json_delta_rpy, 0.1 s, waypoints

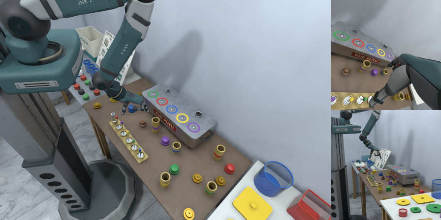R 334 18 262, 0 1 -100, 100 0 0, 72, tips 15 -12 123, 16 105 124, 6 43 75. Camera 330 -589 900, 17 68 -72, 98 -18 6

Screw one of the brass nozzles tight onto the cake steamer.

{"arm": {"position": {"x": 22.2, "y": -44.8, "z": 0.0}, "rotation": {"roll": -0.4, "pitch": -0.1, "yaw": -7.7}, "grip": 0.49, "thumb": {"thumb_x": 0.1, "thumb_y": 18.0, "thumb_z": 1.4}, "index": {"index_x": -0.5, "index_y": -17.7, "index_z": 1.5}, "middle": {"middle_x": 0.0, "middle_y": -0.1, "middle_z": -0.3}}}
